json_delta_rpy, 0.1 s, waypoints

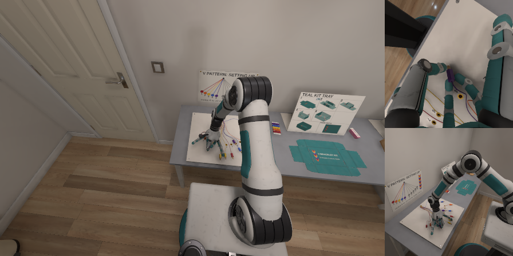R 478 126 851, -38 13 -92, 87 -30 -40, 25, tips 0 -21 146, 107 -35 135, 12 16 146, -12 17 146, -105 -34 135. Base. Camera 16 195 1703, 58 6 -81, 10 -100 0

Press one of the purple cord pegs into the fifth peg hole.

{"arm": {"position": {"x": 2.5, "y": -0.8, "z": 3.3}, "rotation": {"roll": 2.5, "pitch": 7.6, "yaw": 0.1}, "grip": 0.10, "thumb": {"thumb_x": 0.0, "thumb_y": 6.8, "thumb_z": 0.5}, "index": {"index_x": 6.0, "index_y": -1.9, "index_z": -5.0}, "middle": {"middle_x": -3.6, "middle_y": -5.1, "middle_z": 0.5}, "ring": {"ring_x": 3.6, "ring_y": -5.2, "ring_z": 0.5}, "little": {"little_x": -7.1, "little_y": -2.8, "little_z": -6.3}}, "base": {"forward": -0.2, "left": 0.4, "turn_left": 0.0}}
